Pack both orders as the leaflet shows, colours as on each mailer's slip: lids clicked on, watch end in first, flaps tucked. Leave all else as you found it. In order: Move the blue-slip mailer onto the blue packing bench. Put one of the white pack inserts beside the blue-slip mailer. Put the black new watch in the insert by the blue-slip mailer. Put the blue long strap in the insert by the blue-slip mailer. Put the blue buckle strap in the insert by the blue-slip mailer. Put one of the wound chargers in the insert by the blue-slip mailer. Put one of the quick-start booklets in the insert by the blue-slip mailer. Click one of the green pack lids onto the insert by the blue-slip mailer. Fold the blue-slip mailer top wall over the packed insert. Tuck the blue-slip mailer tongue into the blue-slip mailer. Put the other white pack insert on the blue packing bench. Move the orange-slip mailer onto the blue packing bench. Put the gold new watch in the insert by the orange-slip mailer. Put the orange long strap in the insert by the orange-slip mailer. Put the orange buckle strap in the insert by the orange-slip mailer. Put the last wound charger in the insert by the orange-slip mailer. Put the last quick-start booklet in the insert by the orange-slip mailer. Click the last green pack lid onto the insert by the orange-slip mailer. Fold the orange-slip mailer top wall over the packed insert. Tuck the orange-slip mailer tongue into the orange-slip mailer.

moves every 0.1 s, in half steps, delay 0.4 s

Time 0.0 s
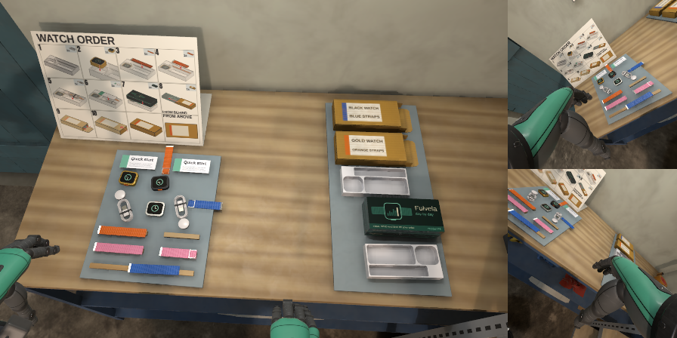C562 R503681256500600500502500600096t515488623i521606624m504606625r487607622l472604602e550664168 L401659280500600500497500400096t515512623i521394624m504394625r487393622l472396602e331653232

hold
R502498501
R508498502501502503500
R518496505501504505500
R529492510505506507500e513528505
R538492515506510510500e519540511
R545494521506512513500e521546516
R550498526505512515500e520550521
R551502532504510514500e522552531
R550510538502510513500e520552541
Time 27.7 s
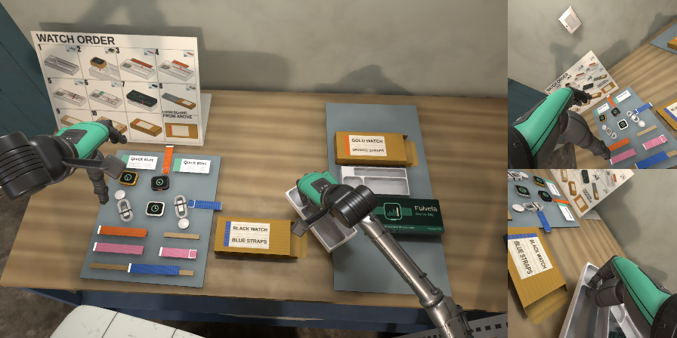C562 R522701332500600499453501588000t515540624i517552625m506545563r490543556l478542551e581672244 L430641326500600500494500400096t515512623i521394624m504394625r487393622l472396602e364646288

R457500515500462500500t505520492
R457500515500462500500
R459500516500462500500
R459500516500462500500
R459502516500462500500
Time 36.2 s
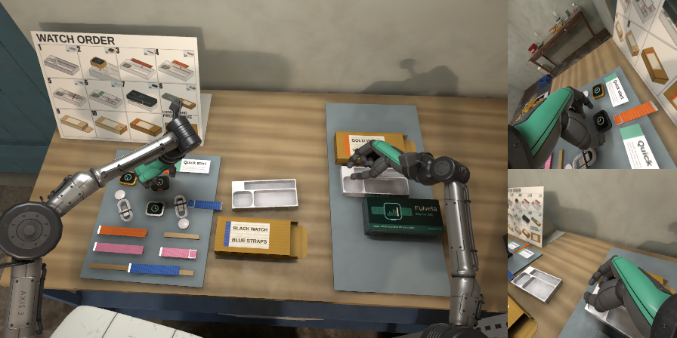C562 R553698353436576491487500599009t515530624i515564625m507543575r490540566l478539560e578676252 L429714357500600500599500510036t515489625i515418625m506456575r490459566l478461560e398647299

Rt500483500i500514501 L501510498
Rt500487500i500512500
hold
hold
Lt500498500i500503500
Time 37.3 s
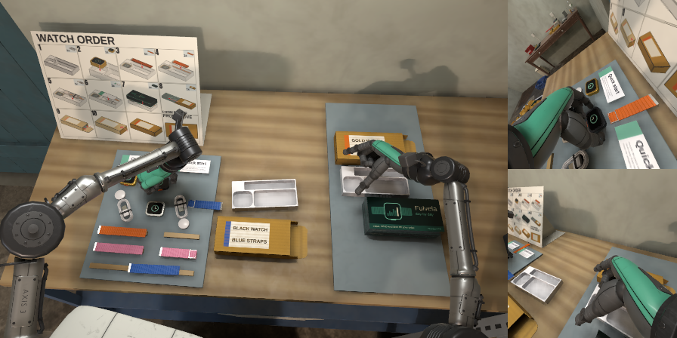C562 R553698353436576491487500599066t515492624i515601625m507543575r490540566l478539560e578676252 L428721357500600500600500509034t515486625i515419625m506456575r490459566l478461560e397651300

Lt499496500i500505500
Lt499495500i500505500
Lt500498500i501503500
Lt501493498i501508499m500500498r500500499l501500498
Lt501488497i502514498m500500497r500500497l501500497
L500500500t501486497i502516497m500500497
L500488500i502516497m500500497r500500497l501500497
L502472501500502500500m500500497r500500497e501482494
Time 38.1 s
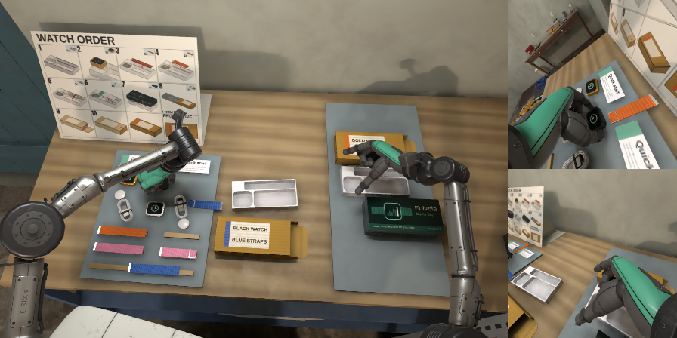C562 R553698353436576491487500599066t515492624i515601625m507543575r490540566l478539560e578676252 L428721357500600500600500509027t515481625i515422626m506456575r490459566l478461560e397651300

L505454499500510500500t501486498m500500497l500500498e499470490
L511446497500518500500m500500497r500500497l500500498e494468490
L515460495500528500500e492474491
L522480494500534500500m500500497r499499497l500499498e492478491
L524494495500538500500e492484493
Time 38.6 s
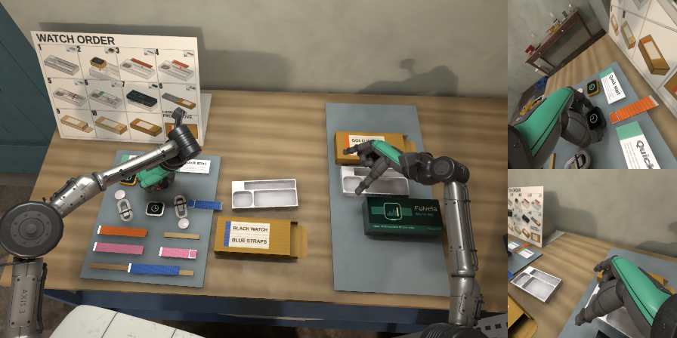C562 R553698353436576491487500599066t515492624i515601625m507543575r490540566l478539560e578676252 L428718357500600500600500508025t515480624i516423625m506456570r490459561l479461556e397649300

L524496495500538500500m500500497l500499498e491484492
L522498494500538500500
L522498494500538500500m500499498r500499499l500499499
L522498494500538500500
L522498494501538498500
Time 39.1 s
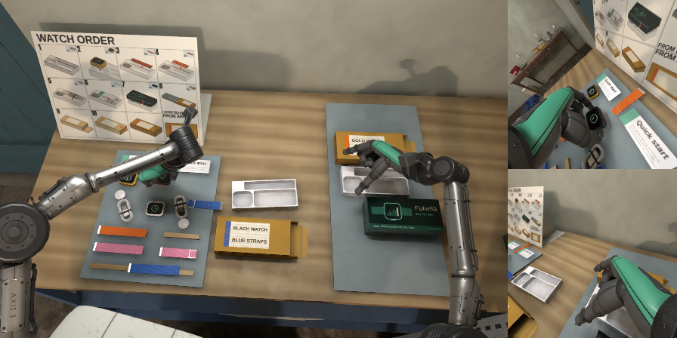C562 R553698353436576491487500599066t515492624i515601625m507543575r490540566l478539560e578676252 L433710356500600500598500481025t515480625i516424625m506456566r490459558l479460553e396643297

L522500494501538498500t502485497i501515498r500499499l500499499
L524500495500538500500
L524498495500538500500e492488493
L522498494500538500500
L522498494500538500500
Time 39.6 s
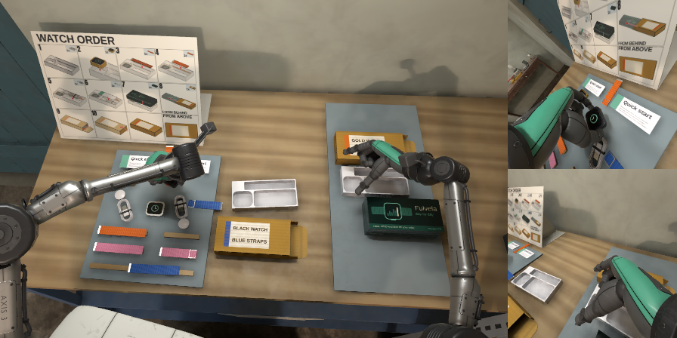C562 R553698353436576491487500599066t515492624i515601625m507543575r490540566l478539560e578676252 L439710355500600500585500448026t515480625i516424625m506455563r490458557l478459551e392640296

L523500492500538500500
L522500494501538498500
L524500495501538498500
L524498495500538500500
L522498494500538500500e485496494
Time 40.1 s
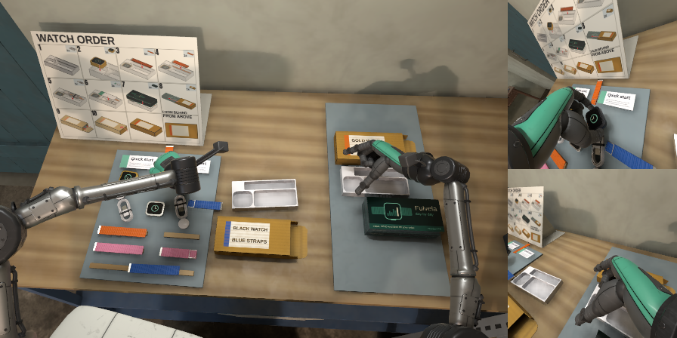C562 R553698353436576491487500599066t515492624i515601625m507543575r490540566l478539560e578676252 L445710353500600499561500421026t516480625i515424625m506455563r490457556l478458551e388638294

L522500494500538500500
L522498494500538500500
L525498493499538497500
L522500494499538497500
L522500494500538500500
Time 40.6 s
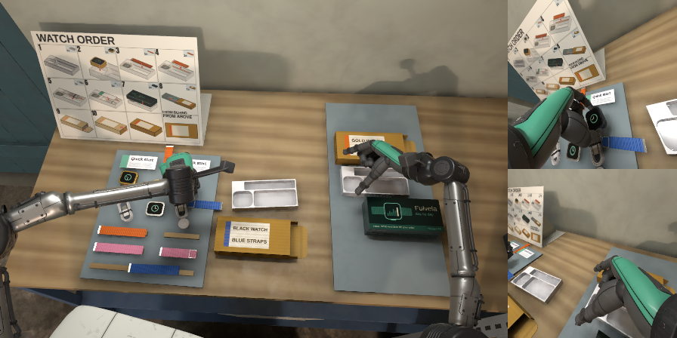C562 R553698353436576491487500599066t515492624i515601625m507543575r490540566l478539560e578676252 L452710352500600500530500404026t516480625i515424625m506455563r490457556l478458551e384638293

L524498495500538500500e489504498
L524498495501536498500e489504498
L522498494501536498500e487508499
L522500494500538500500e490510501
L522500494500538500500
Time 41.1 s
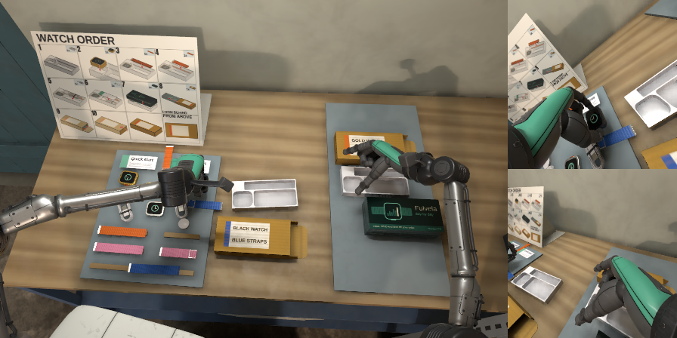C562 R553698353436576491487500599066t515492624i515601625m507543575r490540566l478539560e578676252 L458710350500600499494499400026t516480625i515424625m506455563r490457556l478458551e380640293

L524498495500538500500
L522500494501538498500
L522500494501538498500
L522498494498538499500
L524498495498538499500
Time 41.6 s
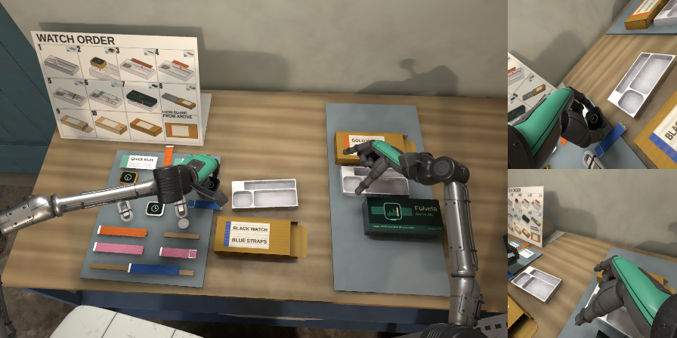C562 R553698353436576491487500599066t515492624i515601625m507543575r490540566l478539560e578676252 L464710349499600500460500408026t516480625i515424625m506455563r490457556l478458551e378642293

L524498495501538498500e508516509
L523500492501538498500
L523498492500538500500
L522500494500538500500
L524500495500538500500
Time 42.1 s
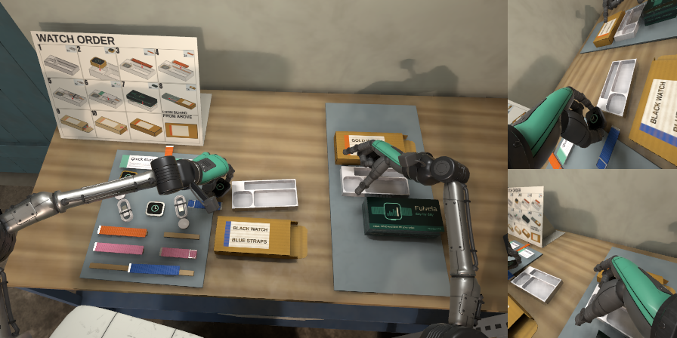C562 R553698353436576491487500599066t515492624i515601625m507543575r490540566l478539560e578676252 L470709348500600499430499428026t516480625i515424625m506455563r490457556l478458551e377648295

L524500495500538500500
L522500494500540500500
L522500494501538498500
L522502494501538498500e531520511
L521510496500534500500
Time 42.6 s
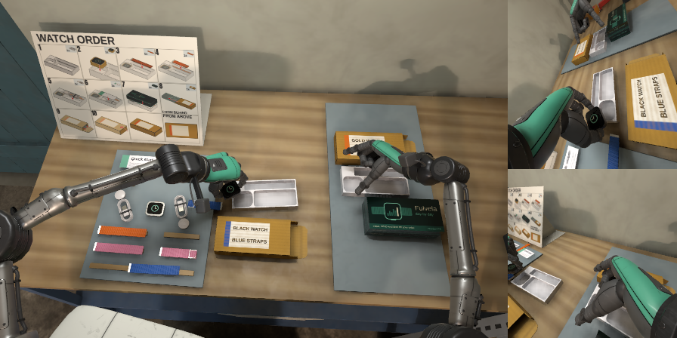C562 R553698353436576491487500599066t515492624i515601625m507543575r490540566l478539560e578676252 L477710346500600500409500458026t516480625i515424625m506455563r490457556l478458551e380654298

L518516497500528500500
L509514496500518500500t500486497
hold
hold
hold
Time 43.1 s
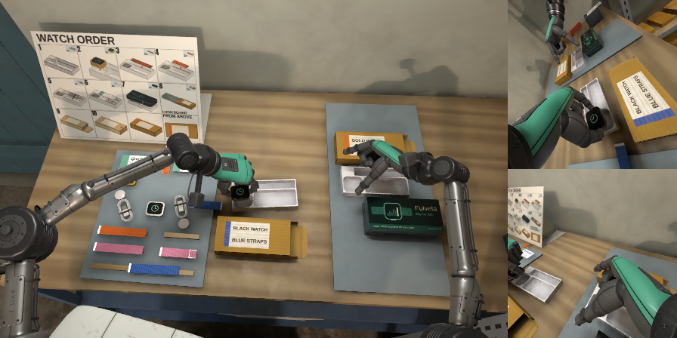C562 R553697353436576492487500599066t515492624i515601625m507543575r490540566l478539560e578676252 L483710345500600500400500491026t516480625i515424625m506455563r490457556l478458551e388661301

L500500500
hold
L500506500501498498500
L497518498503498495500
L495524497504500493500
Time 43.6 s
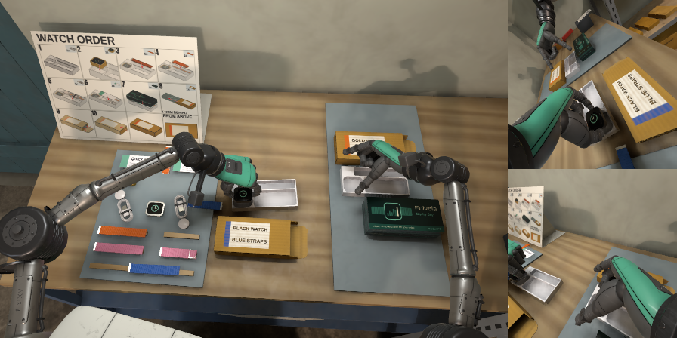C562 R553698353436576491487500599066t515492624i515601625m507543575r490540566l478539560e578676252 L484712344500600500400500499026t516480624i515424625m506455563r490457556l478458551e390664302

L498520499
L500512500
L501506498
hold
hold
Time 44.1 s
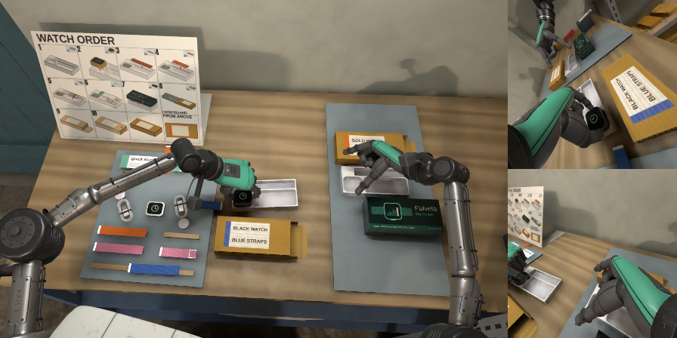C562 R553698353436576491487500599066t515492624i515601625m507543575r490540566l478539560e578676252 L483716344503600502400503499026t516480624i515424625m506455563r490457556l478458551e387666302

hold
L499502497500498500500
L498502496500496500500
hold
Lt503486497
hold
